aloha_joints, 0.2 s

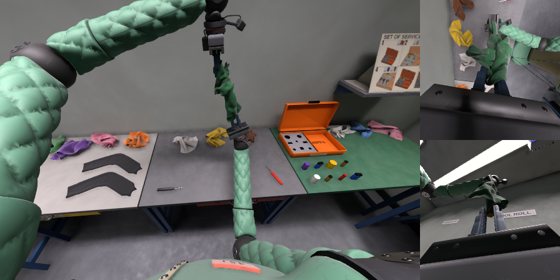R joints 11 -8 7 101 151 -73 -157, 697 -173 1188, 2 31 95, 14 -94 31, 17. L joints 99 21 -75 99 102 -101 -14, 704 -84 1392, -1 -9 -100, -100 9 0, 18. Torso joints 820. Base. Head -5 44. Camera 146 -7 1582, 71 -6 -70, -9 -100 0
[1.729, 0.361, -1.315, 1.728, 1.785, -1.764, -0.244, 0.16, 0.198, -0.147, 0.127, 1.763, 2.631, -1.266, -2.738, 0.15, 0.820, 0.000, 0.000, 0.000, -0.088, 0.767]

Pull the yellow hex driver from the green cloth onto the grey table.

[1.733, 0.361, -1.310, 1.723, 1.791, -1.770, -0.247, 0.08, 0.197, -0.146, 0.127, 1.762, 2.631, -1.267, -2.738, 0.14, 0.820, 0.000, 0.000, 0.000, -0.088, 0.767]
